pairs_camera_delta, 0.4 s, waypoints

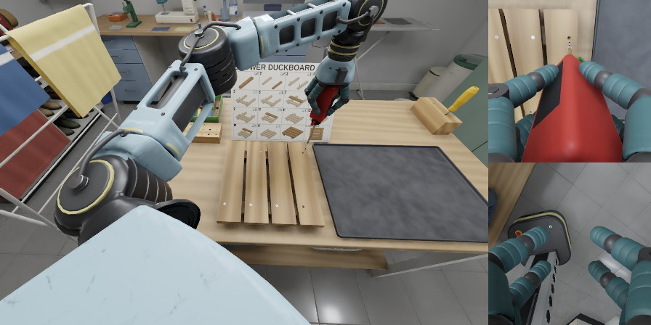R 461 295 278, 0 62 79, 56 65 -51, 36, tips 19 -26 131, 19 26 131, -19 26 131, -19 -26 131. L 222 -159 510, 1 63 78, 100 2 -3, 15, tips 22 15 128, 19 -16 130, -19 -15 129, -19 18 131. Base. Head 44 52. Camera 553, 0 -62 -78

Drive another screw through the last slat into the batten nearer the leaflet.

R: grip=+1 index index_x=+0 index_y=+0 index_z=+0 middle middle_x=+0 middle_y=+0 middle_z=+0 ring ring_x=+0 ring_y=+0 ring_z=+0 | L: position x=-2 y=-1 z=+2 rotation rx=+0.0 ry=+0.1 rz=+0.0 grip=-15 thumb thumb_x=-3 thumb_y=-30 thumb_z=-18 index index_x=-2 index_y=+43 index_z=-31 middle middle_x=-2 middle_y=+43 middle_z=-38 ring ring_x=-2 ring_y=-46 ring_z=-34 | base forward=+0 left=+0 turn_left=+0.0 | head pan=-0.1 tilt=+0.0
